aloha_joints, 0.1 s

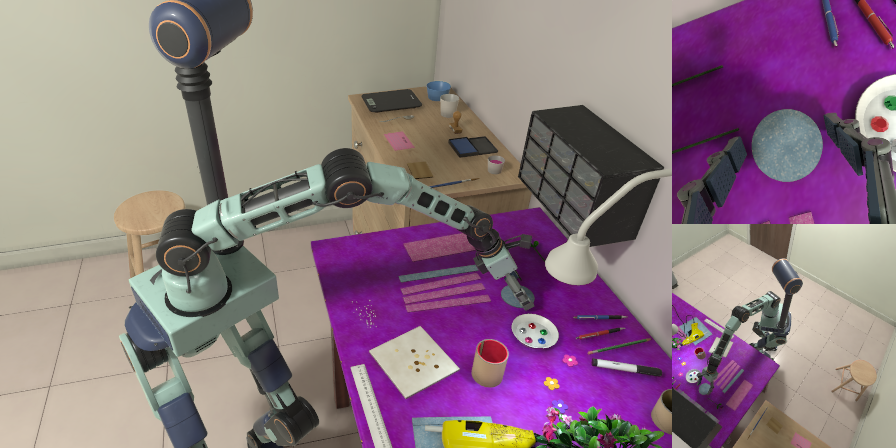R joints -55 64 11 64 -29 22 -156, 424 684 777, 30 46 -84, 84 -55 0, 94. Torso joints 290. Camera 909 -296 1776, -62 49 -61, 64 77 -3
[-0.960, 1.114, 0.197, 1.113, -0.503, 0.377, -2.717, 0.68, 0.290]

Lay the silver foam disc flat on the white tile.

[-0.966, 1.128, 0.188, 1.112, -0.508, 0.361, -2.706, 0.68, 0.290]
